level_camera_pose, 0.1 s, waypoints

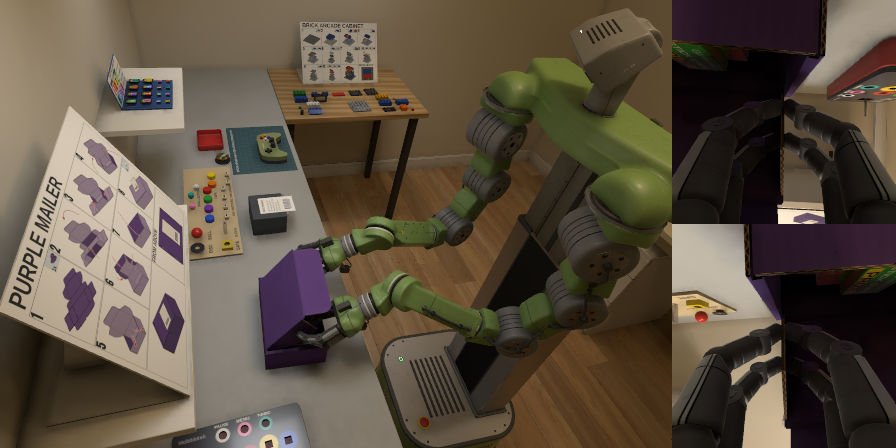R -24 868 747, -87 47 -16, 16 -3 -99, 0, tips 18 -6 146, 18 6 146, -18 6 145, -18 -6 146. L 18 868 546, -86 47 -22, 26 3 -96, 0, tips 18 5 146, 18 -8 146, -18 -7 146, -18 5 145. Base. Camera 1767, 7 68 73, 99 -11 0
R494717437413547484516497401000t500500500i500500500m500500500r500500500 L504717387414547478526503404000t500500500i500500500m500500500r500500500 B500500500

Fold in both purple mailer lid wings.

R495720437408536483517497402000t500523486i500468479m500470481r500531479 L506720387410537478525504403001t500477486i500532479m500532479r500471482
